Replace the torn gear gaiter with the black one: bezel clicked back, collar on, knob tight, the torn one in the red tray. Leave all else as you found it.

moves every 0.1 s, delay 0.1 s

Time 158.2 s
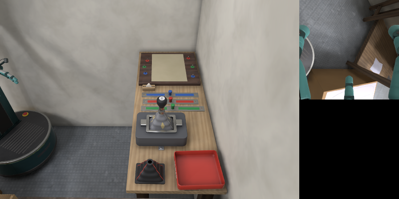C542 R289722524563573474509460409148t500416653i573542653m427542653e245633575

hold
R501499498499497500500t500506500i495497500m505497500
R503497496497493500500t500512500i490494500m510494500
R505494493495489499500t500511500i490494500m510494500
R506493492493486499500t500509500i491495500m509495500
R507493491493484500500t500506500i491495500m509495500
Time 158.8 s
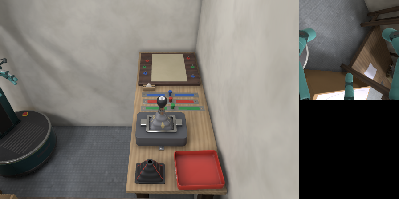C542 R291720521567571478520455413128t500428653i562536653m438536653e244634573

R508492493493483500500t500505500i491495500m509495500
R508492493492483499500t500505500i491495500m509495500
R508492493492484499500t500507500i491495500m509495500
R508492495493484500500t500508500i490494500m510494500
R508492495493483500500t500508500i490494500m510494500
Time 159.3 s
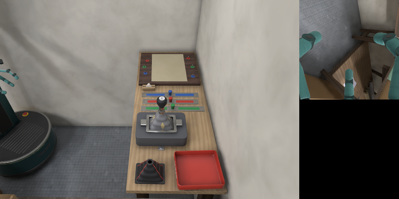C542 R295716518572568490544443431100t500438653i549528653m451528653e241636567

R508492495493483499500t500508500i490494500m510494500
R508492496493484499500t500508500i495497500m505497500
R509492497493484500500t500508500i495497500m505497500
R509492498492483500500t500509500
R509491499492483499500t500501499i497498499m503498499
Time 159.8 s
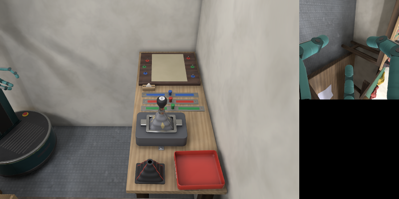C542 R300711517574567504562435457075t500450653i538522653m462522653e240637562

R508491499493484499500t500514497i481489494m519489494
R508492500493484500500t500503500i499499500m501499500
R509492500493484500500t500504501
R509492500493484500500
R509492500492483500500
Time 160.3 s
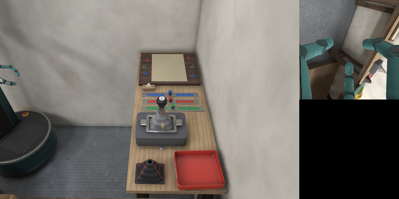C542 R305706517570568519571430491064t500459653i534520652m466520652e239639556

R508492502492483500500
R509491502493484499500
R509491502493484499500
R509491503492484500500
R509491504492484500500
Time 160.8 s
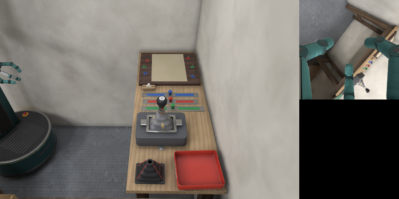C542 R310702518563572530568431524065t500459653i535520653m465520653e239639552

R509491504492484499500
R509491504492483499500
R508491505492483499500
R508491505492484499500
R509491505492484499500
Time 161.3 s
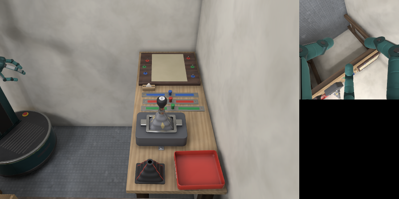C542 R314697521553576537554436554065t500459653i535520653m465520653e239640548

R507493504495488500500
R503497502498495500500
hold
hold
R500499501500500500500
R503495503496494499500
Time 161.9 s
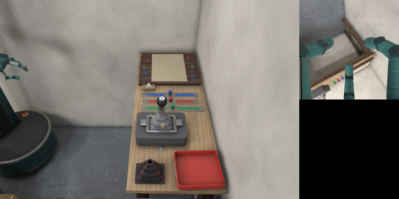C542 R316695523549578539548438563065t500459653i535520653m465520653e240640546

R507492505493487499500
R509490507492484499500
R509489508492484499500
R509489508491484499500
R509489509491484498500
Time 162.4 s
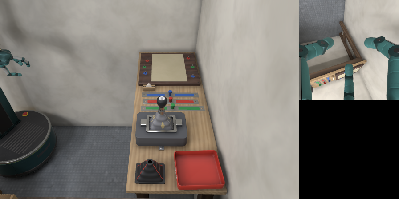C542 R319691526542582540531446578065t500459653i535520653m465520653e240640544

R508489509492484498500
R508488509492484498500
R508488510491485497500
R508488511491485497500
R508487511491485498500
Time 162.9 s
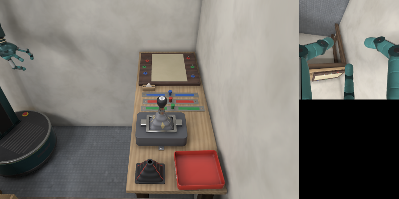C542 R323685531534587537503460592065t500459653i535520653m465520653e241641542

R508486511491485497500
R507487512491484497500
R507486513491484497500
R507485514491485496500
R506485514491486496500
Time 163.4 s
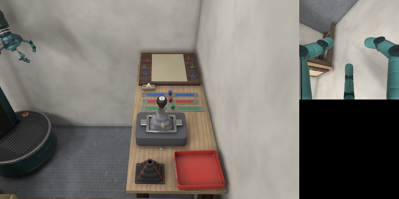C542 R327676538528591529471480593065t500459653i535520653m465520653e243641539

R505485514491485496500
R505484515491485495500
R505483516491485495500
R504483516491486495500
R504482516491486494500
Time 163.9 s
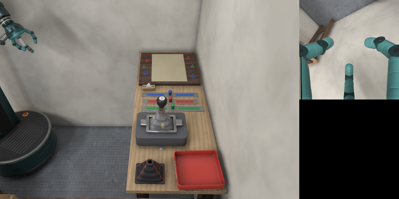C542 R330669545529593521447497584065t500459653i535520653m465520653e244641538

R503481517491486494500
R502481518491486494500
R501481518491486494500
R501482516492487494500
R500483514493489494500
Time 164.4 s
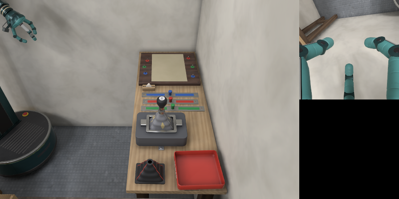C542 R331657555536592512426520564065t500459653i535520653m465520653e245641536

R500486512495491495500
R499490509497494497500
R500495504498497498500
R500499501
hold
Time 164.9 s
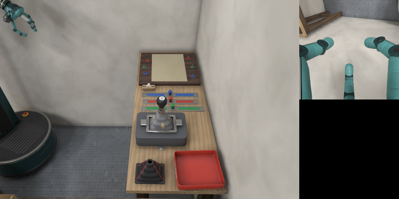C542 R331651560541591510421530553065t500459653i535520653m465520653e245641536

hold
hold
B503500499
B508500499
B514500498
B520500496
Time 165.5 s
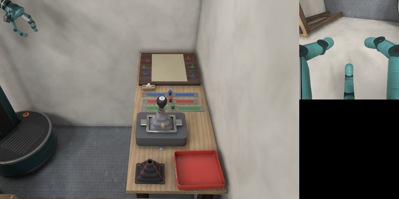C542 R333651559542590510421531553065t500459653i535520653m465520653e248641535

B525500495
B531500494
B536500493
B540500492
B545500491
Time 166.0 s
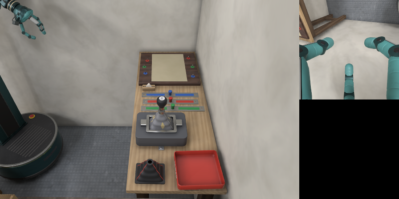C542 R348652550542590509422530554065t500459653i535520653m465520653e260641529

B550499490
B554499490
B557499491
B561500491
B564499489
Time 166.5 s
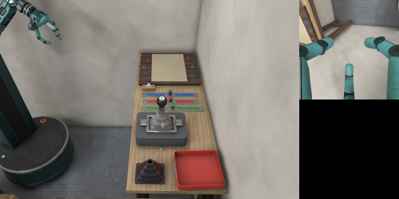C542 R378652532542591508424530558065t500459653i535520653m465520653e291641514

B566499487
B568499488
B570499489
B572499487
B572499488
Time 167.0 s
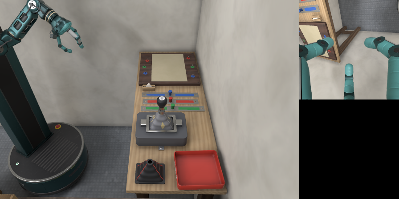C542 R412652510542591505427530561065t500459653i535520653m465520653e324641496

B573499488
B573499487
B572499487
B571499488
B570499488
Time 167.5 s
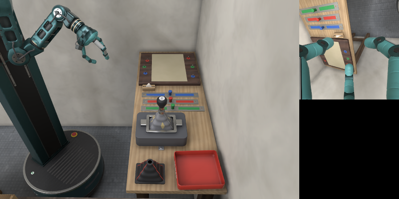C542 R444652487542591504430530564065t500459653i535520653m465520653e352641479

B568499488
B565499489
B563499489
B559499490
B556500491
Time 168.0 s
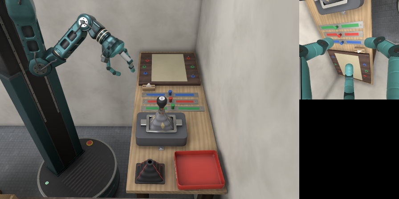C542 R477652460542591501433530568065t500459653i535520653m465520653e388641455

B552500492
B548500490
B544499491
B539500493
B534500495
